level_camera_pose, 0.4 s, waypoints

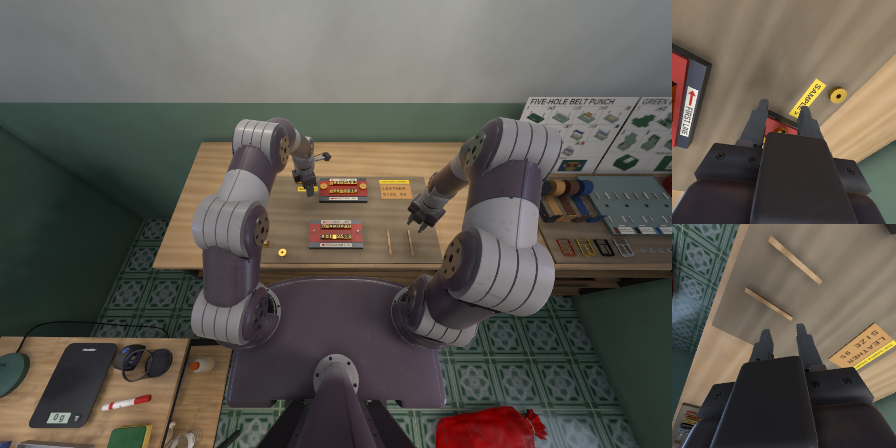R 281 694 364, 0 100 0, -71 0 71, 35. L -110 717 538, -2 100 5, -36 -6 93, 44. Base. Head 0 62. Camera 793, 0 88 47, 100 0 0
R570673341500600500429500571035 L472679385498600505464494593044 B500500500 E500500

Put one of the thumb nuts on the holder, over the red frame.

R570674341500600500429500571035 L460682405495599509448489585044 E500499
